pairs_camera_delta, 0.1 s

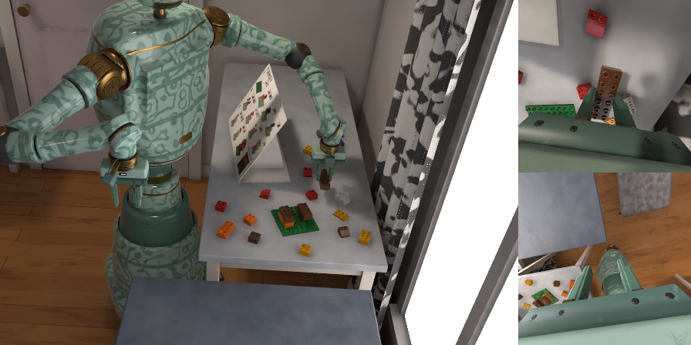R -336 74 1457, -7 80 60, -100 -5 -6, 45. L 228 16 2002, -7 79 60, 100 4 7, 30. Base. Camera 1265, 7 -80 -60

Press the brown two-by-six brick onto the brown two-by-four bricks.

R: position x=+0 y=+0 z=+0 rotation rx=+0.1 ry=+0.1 rz=+0.0 | L: position x=-28 y=+18 z=-41 rotation rx=-1.2 ry=+13.7 rz=+10.3 grip=-30 | base forward=+0 left=+0 turn_left=+0.0
